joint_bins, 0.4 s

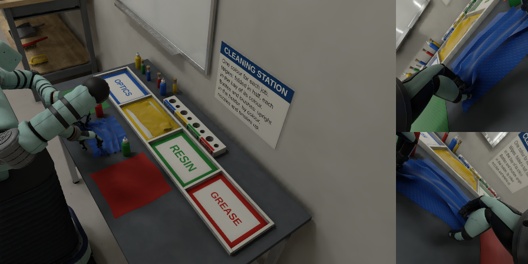R joints 125 27 -122 140 -161 95 -47, 368 -66 34, 7 3 -100, 98 -19 6, 41, tips 13 12 105, 18 66 106, 4 66 106. L joints 51 48 -58 138 61 -120 120, 409 108 10, 2 0 -100, -100 8 -2, 0, tips 13 -26 105, 18 -39 105, 3 -38 106. Torso joints 171. Base. Camera 106 -1087 1066, 47 56 -68, 80 -59 7

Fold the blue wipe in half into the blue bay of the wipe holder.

132 120 125 129 117 139 143 126 128 128 128 128 128 128 128 128 128 128 128 128 128 128 128 128 1 128 128 128 128 128 128 128 128 128 128 128 128 128
